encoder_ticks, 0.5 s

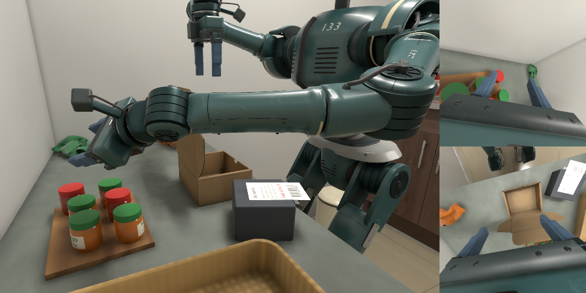R joints 111 23 -87 97 -70 98 -104, 414 -51 304, 0 0 -100, 0 100 0, 110. L joints 69 30 -70 61 -59 30 -17, 704 89 182, 57 -75 -33, -49 -64 60, 64. Torso joints 384. Base. Camera 663 604 313, -38 -88 -29, -92 40 -1
3305,2313,1057,3156,1254,3165,865,110,2830,2391,1252,2743,1379,2394,1857,64,384,0,0,2048

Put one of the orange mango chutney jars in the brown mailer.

3304,2314,1056,3157,1253,3164,865,110,2972,2313,1066,2620,1140,2574,1899,64,385,0,0,2048
